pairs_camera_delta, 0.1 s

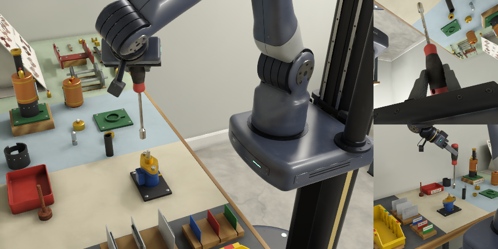R -108 -127 878, -2 14 99, -100 2 -2, 33. Base. Camera 1519, 0 -85 -52

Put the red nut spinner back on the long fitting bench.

position x=-7 y=+2 z=-2 rotation rx=-4.1 ry=+3.6 rz=+2.2 grip=-33 | base forward=+0 left=+0 turn_left=+0.0
